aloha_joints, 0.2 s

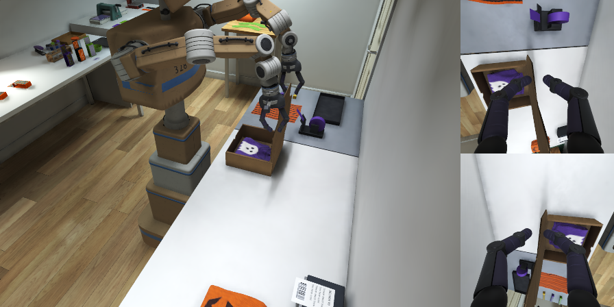R joints 113 1 -121 58 -68 25 -33, 541 -150 288, 20 0 -98, -98 -3 -20, 19, tips 0 -17 146, 0 18 146. L joints 114 4 -120 64 -69 22 -28, 534 157 288, 21 1 -98, 98 2 21, 19, tips 0 18 146, 0 -17 147. Torso joints 571. Base. Camera 734 -1075 947, -29 71 -64, 93 38 0
[1.982, 0.073, -2.086, 1.110, -1.200, 0.381, -0.490, 0.15, 0.000, 0.018, 0.146, 0.000, -0.017, 0.147, 1.968, 0.024, -2.113, 1.015, -1.195, 0.429, -0.576, 0.15, 0.000, -0.017, 0.146, 0.000, 0.018, 0.146, 0.571, 0.000, 0.000, 0.000]

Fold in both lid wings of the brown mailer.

[1.955, 0.079, -2.086, 1.122, -1.182, 0.353, -0.480, 0.09, 0.000, 0.016, 0.146, 0.000, -0.015, 0.147, 1.942, 0.031, -2.112, 1.026, -1.176, 0.401, -0.566, 0.10, 0.000, -0.015, 0.146, 0.000, 0.015, 0.146, 0.571, 0.000, 0.000, 0.000]
